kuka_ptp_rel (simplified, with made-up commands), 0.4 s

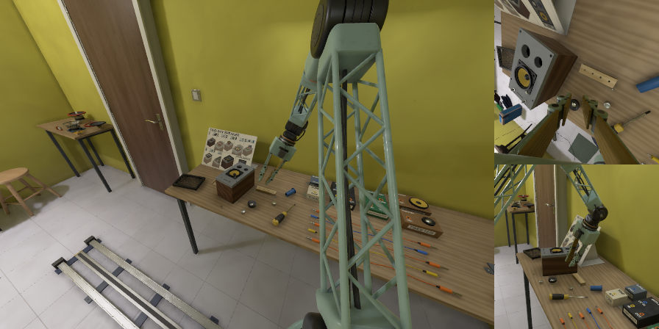R joints 29 38 103 31 54 -17, 713 -221 143, 5 45 -89, -54 -74 -40, 30. Torso joints 31. Base. Head -24 32. Camera 62 174 722, 77 -34 -54, -40 -92 0

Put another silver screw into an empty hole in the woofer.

PTP_REL {A1 -2.58, A2 -0.28, A3 5.00, A4 -15.16, A5 -13.79, A6 -13.91}
